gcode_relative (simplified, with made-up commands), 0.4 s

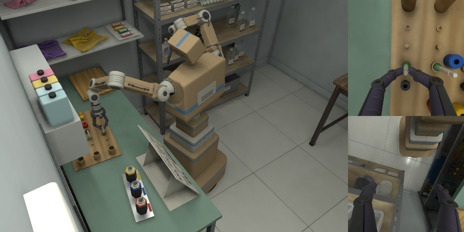R 314 -146 238, 0 0 -100, 0 100 0, 126, tips 0 -74 146, 0 74 147. L 279 586 70, -20 6 -98, 27 96 0, 6, tips 0 12 146, 0 -11 146. Base. Camera -976 1237 1400, 50 -53 -68, -73 -68 -1

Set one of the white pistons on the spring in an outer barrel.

T2 G91 G1 X-15.2 Y4.4 Z52.8 A-0.1 B0.0 C2.4 S0.0
T2 M100 (thumb) 0.0 -1.3 -0.9
T2 M100 (index) 0.0 1.2 -0.7
